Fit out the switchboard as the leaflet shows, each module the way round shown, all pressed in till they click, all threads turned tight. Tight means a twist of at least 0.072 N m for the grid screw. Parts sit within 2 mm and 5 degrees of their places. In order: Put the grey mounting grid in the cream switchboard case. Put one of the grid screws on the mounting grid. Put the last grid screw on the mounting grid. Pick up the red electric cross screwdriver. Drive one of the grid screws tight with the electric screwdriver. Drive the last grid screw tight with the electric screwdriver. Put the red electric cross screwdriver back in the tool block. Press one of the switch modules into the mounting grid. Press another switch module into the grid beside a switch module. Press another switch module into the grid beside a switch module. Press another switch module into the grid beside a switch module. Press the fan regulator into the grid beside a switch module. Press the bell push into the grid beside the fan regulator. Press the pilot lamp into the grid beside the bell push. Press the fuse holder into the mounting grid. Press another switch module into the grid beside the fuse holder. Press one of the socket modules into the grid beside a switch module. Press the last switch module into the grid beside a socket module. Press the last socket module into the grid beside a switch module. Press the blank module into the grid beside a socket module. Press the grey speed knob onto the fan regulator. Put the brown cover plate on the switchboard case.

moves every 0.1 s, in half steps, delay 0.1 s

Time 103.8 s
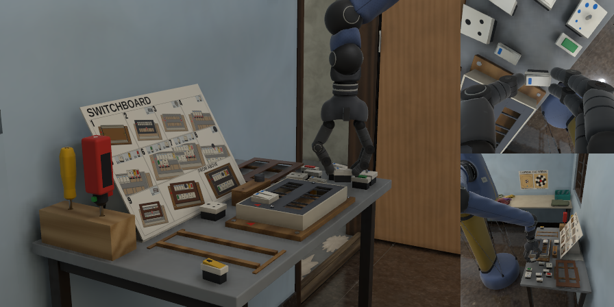C513 R568599621499600500600501495040t500469677i515531678m485531678e652451653

R421470434500524498500e410496491
R418476431500526498500e403504485
R420476432500526500500e408504482
R420474430500526500500
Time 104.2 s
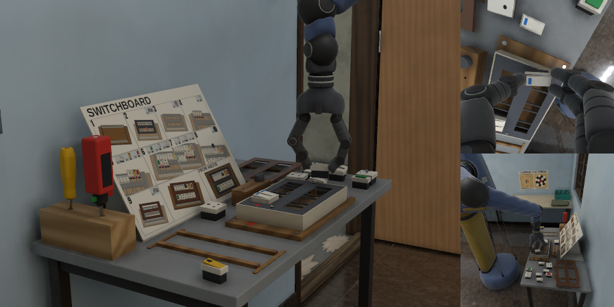C513 R553592608501600500597499477040t500469677i515531678m485531678e634449651

R420474430500524500500
R418474429500524500500
R423480434500524500500e418506472
R435490445500520500500e428508473
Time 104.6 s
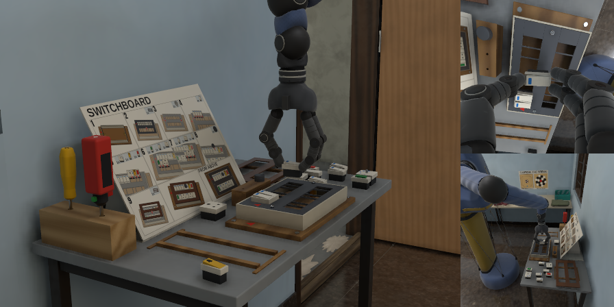C513 R535587593501600500591499459039t500469677i515531678m485531678e614450645

R452502458500516500500e446512477
R473518475500510502500e467518484
R491528487
R499520494
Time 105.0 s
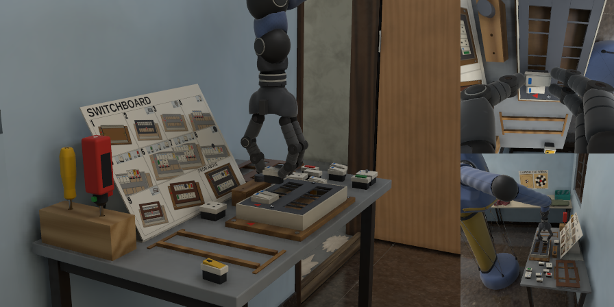C513 R524589584501600500585499448039t500469677i515531678m485531678e601452640

hold
hold
hold
R500508498
R498518500
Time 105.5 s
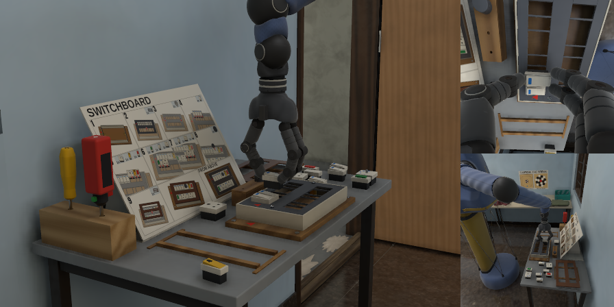C513 R523591584500600500585500448039t500469677i515531678m485531678e600454640

R498524500
R500524498
R503522497
R501518496
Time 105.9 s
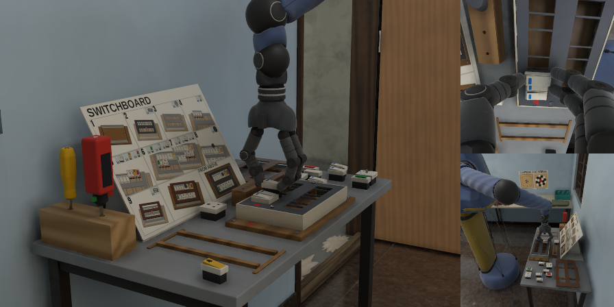C513 R523596584500600500585500448039t500469677i515531678m485531678e599457639

R500510498
hold
hold
hold
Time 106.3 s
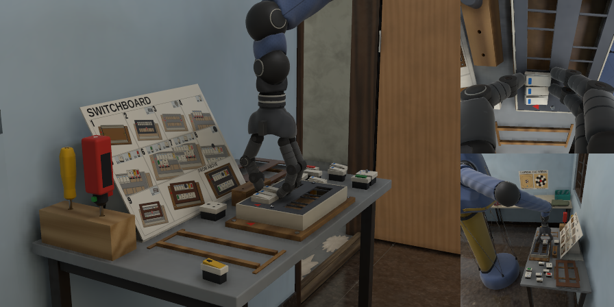C513 R523599584500600500585500448039t500469677i515531678m485531678e599459639

Rt500506498i500495499m500495499
Rt500502500i500498500m500498500
Rt500499500i500501500m500501500
Rt500498500i500502500m500502500
Rt500497500i500504500m500504500
Rt500496500i500505500m500505500
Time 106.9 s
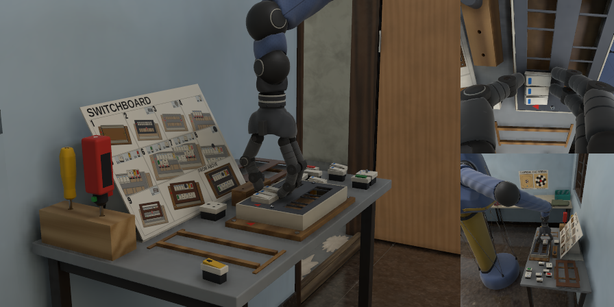C513 R523599584500600500585500448043t500467677i515533678m485532678e599459639

Rt500495500
hold
hold
hold
R501494496
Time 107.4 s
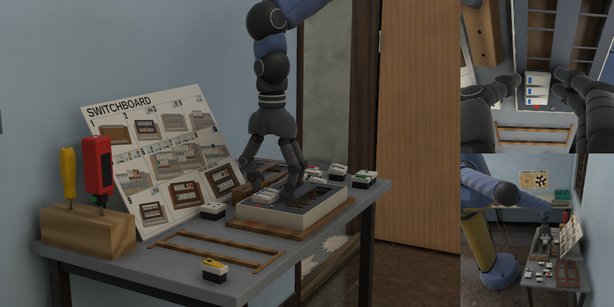C513 R523599584500600500585500448053t500462677i515537678m485537678e599459639

R503482497
R505470495500500498500
R515474489499500496500
R525484483496500493500
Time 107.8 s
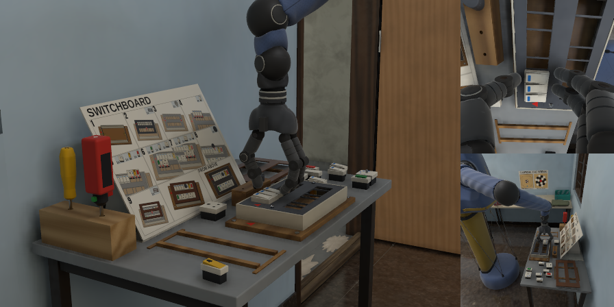C513 R523597584500600500585500448053t500461677i515537678m485537678e599457639

R532492479494500490500
R532498477494500490500e500500500
R522506485
R508512492
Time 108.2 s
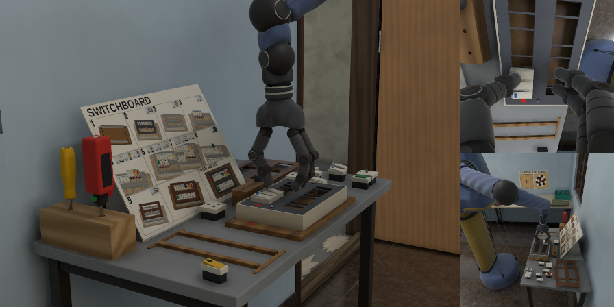C513 R530595580506600496585493448053t500461677i515537678m485537678e600457640

R503516495
R503518497499500498500
hold
hold
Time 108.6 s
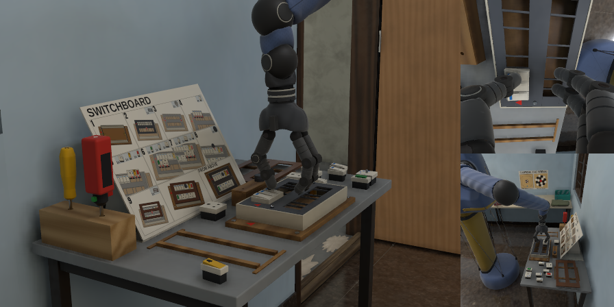C513 R531596579506600496585493448052t500462676i515537678m485537678e600457639

hold
R505492495t500498502
R507470497t500497502
R507456512t500499501
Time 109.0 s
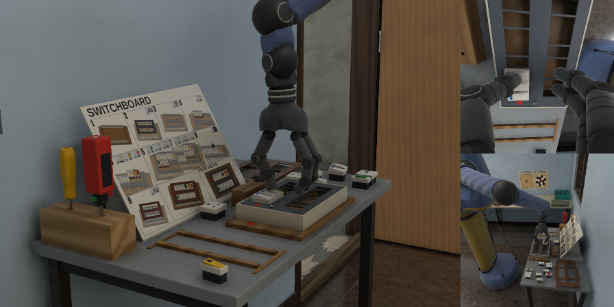C513 R531596579506600496585493448053t500462676i515537678m485537678e600457640

R516458526500500498500
R530476548t500501499e546478521
R537494568501500502500e564488525
R545506580e574498526
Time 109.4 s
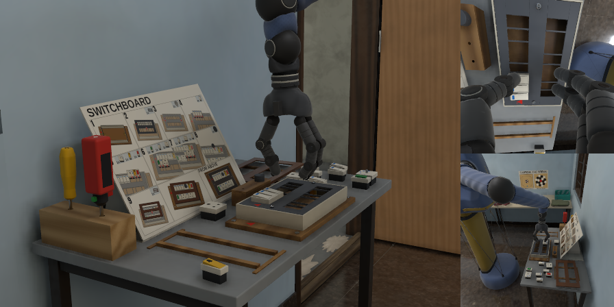C513 R535589585507600496585492448054t500461677i515537678m485537678e607452643

R549510588501500502500e576498524
R549510590e577496522
R549508588501502502500e581496521
R549506588503502503500
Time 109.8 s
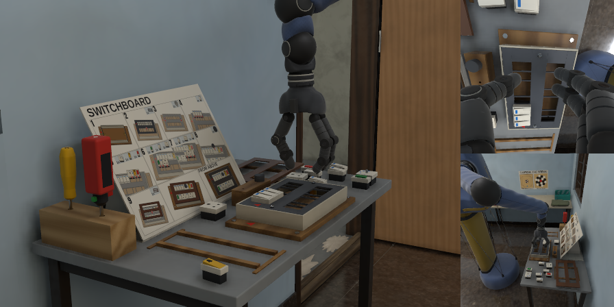C513 R544591604505600496585494448053t500462676i515537678m485537678e624451648

R549508588503500503500
R547508587503500503500
R549508588503500503500e570500508
R551508588503500503500e562492507
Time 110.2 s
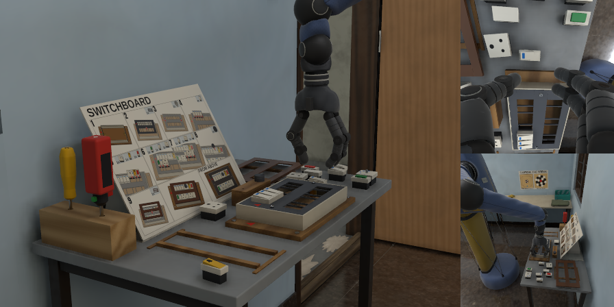C513 R555593624503600498585496447053t500462676i515537678m485537678e640450652

R549508588
R548508585503500503500
R543506578
R535504560501500502500
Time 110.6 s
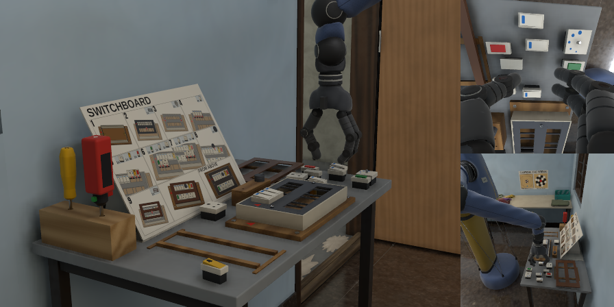C513 R564596642502600499585498447053t500462676i515537678m485537678e654449653

R522500538
R512498519
R503496505502502500500
hold
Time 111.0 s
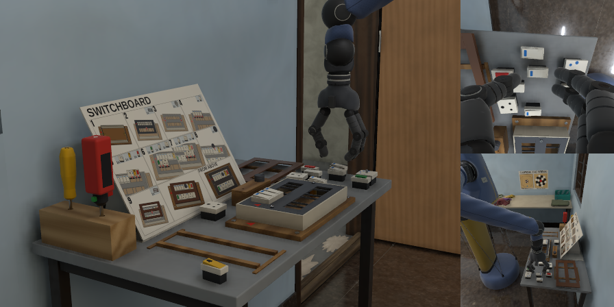C513 R570597654500600499585499448053t500462676i515537678m485537678e660450653

R501496496502500500500
hold
R501502496
R499522494500498500500
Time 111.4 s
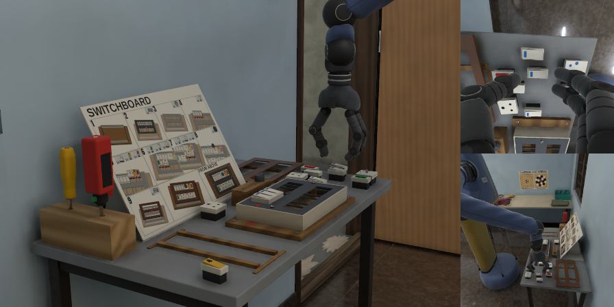C513 R571597654500600500585500447053t500462676i515537678m485537678e661450653

R500540492500496500500e478518499
R502544492e476520498
R503534497e484518498
R503516497e488512499
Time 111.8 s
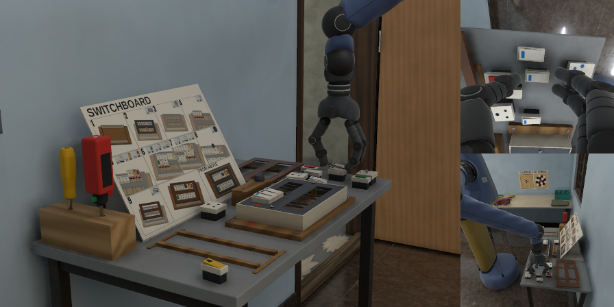C513 R570604653501600500586499449053t500462676i515537678m485537678e657452653

R503502497
hold
R500496498
Rt500504500i500496500m500495500
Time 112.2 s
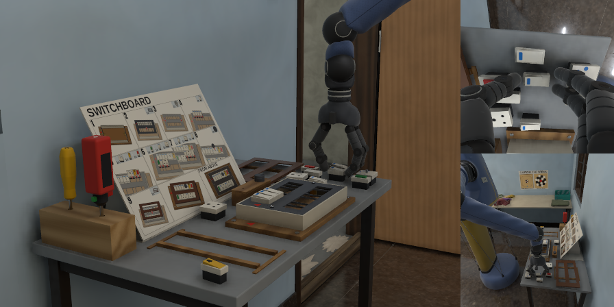C513 R571607653500600500586500449053t500462676i515537678m485537678e656453653

Rt500505500i500495500
Rm500495500
Rt500505500i500495500m500495500
Rt500505500i500495500m500495500
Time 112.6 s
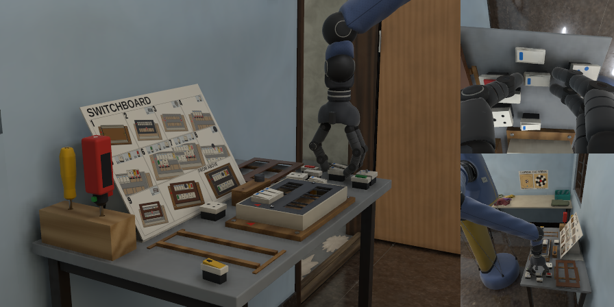C513 R571607653500600500586500449045t500466676i515533678m485532678e656453653

Rt500499500i500495500m500499500
Rt500501500i500499500m500499500
Rt500504499i500498499m500497499
Rt500508498i500497499m500495498
Rt500509497i500495498m500493498
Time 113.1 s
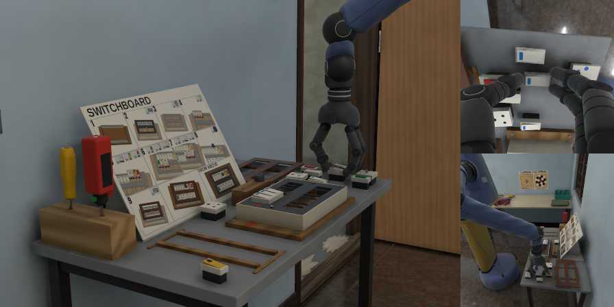C513 R571607653500600500586500448042t500466677i515530678m485531678e656453653

R501492496i500495499
R497476493t500508498
R493458488i500495499
R482456471
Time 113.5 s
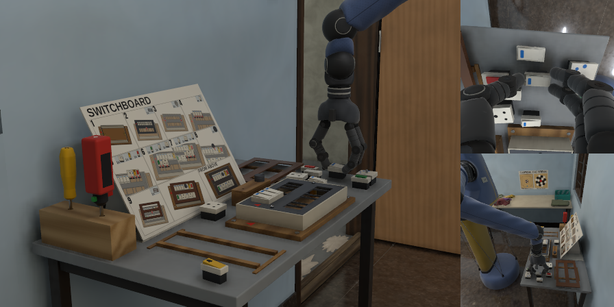C513 R570604653500600500586500448040t500468676i515530678m485530678e657453653

R468464451
R456472434
R447476422e445498497
R446478415e437496497
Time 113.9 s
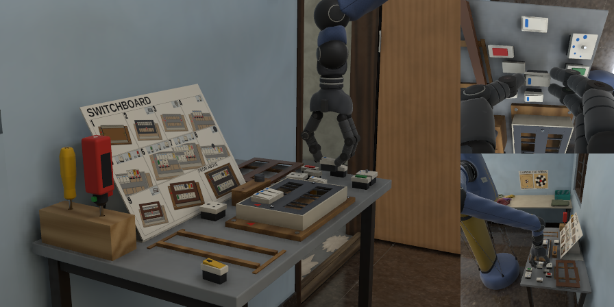C513 R562597641500600500586500449040t500468676i515530678m485530678e654451653

R444476415e433500494
R446476415e436502493
R444474417
R446480417
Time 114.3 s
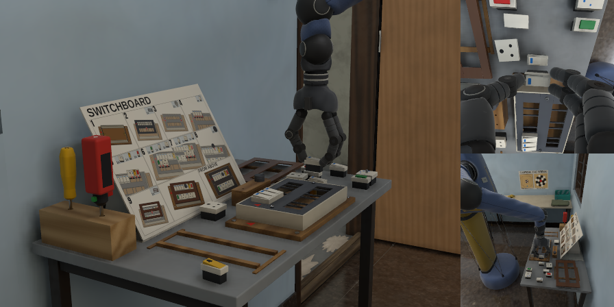C513 R550593623500600500586500448040t500468676i515530678m485530678e640450652

R444478415498502500500
R444478415e424502482
R444478417e423500480
R444476417e423500478
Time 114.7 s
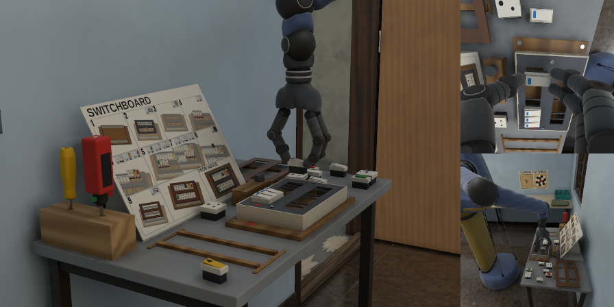C513 R538588606500600500585500448040t500468676i515530678m485530678e624450649

R451480421e429504477
R461490437e445504481
R472506454
R484522474
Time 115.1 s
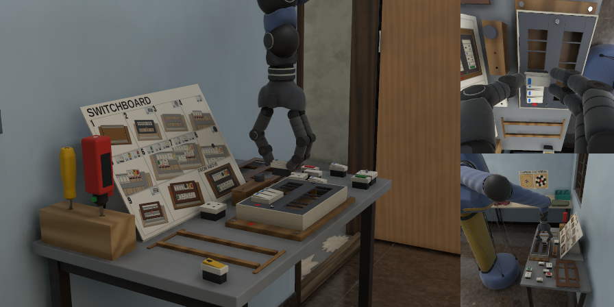C513 R529586592500600500585500448040t500468676i515530678m485530678e609450644

R493528488
R499518496
R501504496
hold
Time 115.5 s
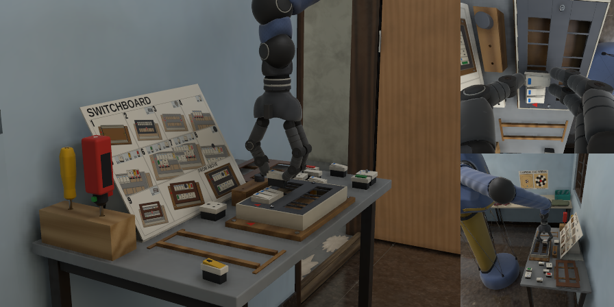C513 R526591589500600500585499448040t500468676i515530678m485530678e604453642

hold
R500508498500498500500
R500518500
R500524498502498500500
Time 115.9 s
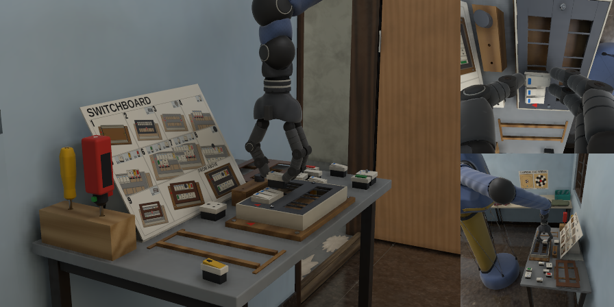C513 R526592588500600500586500448040t500468676i515530678m485530678e604454642

R500524498
R500522498
R502518499
R502510499
